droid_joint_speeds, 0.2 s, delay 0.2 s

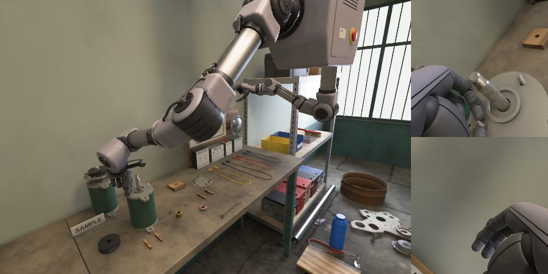R joints -4 11 124 39 -35 -23, 544 -221 428, 71 29 -65, 60 24 76, 36, tips 15 22 124, 23 73 126, 5 73 125, -11 40 66, -27 38 59. L joints -7 46 77 72 -45 -43, 402 550 152, -1 1 -100, -94 35 1, 0, tips 16 -35 108, 22 -55 109, 5 -44 69, -11 -40 62, -27 -38 56. Torso joints 713. Base. Camera -305 738 556, 74 -61 -29, -65 -76 -6

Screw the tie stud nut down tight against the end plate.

[0.00, 0.00, 0.00, 0.00, 0.00, 0.00, 0.62, 0.000, 0.000, 0.000, 0.000, 0.000, 0.000, 0.000, 0.000, 0.000, 0.000, 0.000, 0.000, 0.000, 0.000, 0.000, -0.41, -0.14, 0.50, -1.31, 0.65, 2.10, 0.99, 0.000, 0.005, 0.000, 0.000, -0.005, 0.000, 0.000, 0.000, 0.000, 0.000, 0.000, 0.000, 0.000, 0.000, 0.000, 0.000, 0.000, 0.000, 0.00]
